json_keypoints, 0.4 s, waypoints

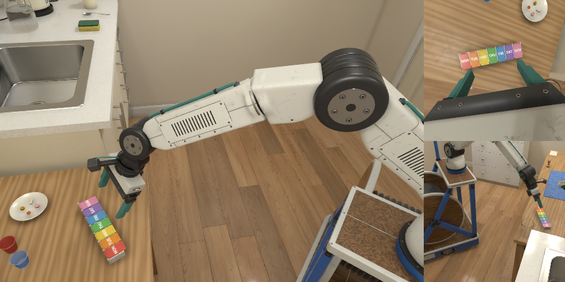R 583 -783 882, 32 -32 -89, -32 -92 22, 95. Camera 872 -307 1554, -63 -39 -67, -55 83 4
{"arm": {"points": [544.4, -744.5, 988.9, 601.4, -730.3, 869.5, 564.4, -836.1, 894.5]}}

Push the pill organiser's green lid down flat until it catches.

{"arm": {"points": [543.6, -743.6, 994.2, 602.4, -721.9, 873.1, 560.9, -841.3, 900.7]}}
